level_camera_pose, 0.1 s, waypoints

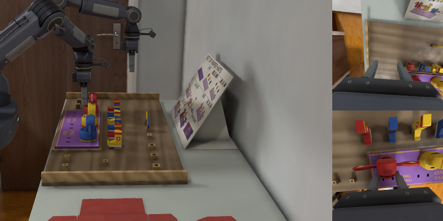R -297 543 1816, 3 100 -3, 11 -3 -99, 41. L -130 447 2017, 0 100 0, 11 0 -99, 55. Base. Camera 631, 1 30 95, 100 -4 0
R426636704503600497511497401041 L468612754500600500511500401055 B500500500

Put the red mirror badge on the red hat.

R426636704503600497511497401055 L467612754500600499512499401055 B499499500
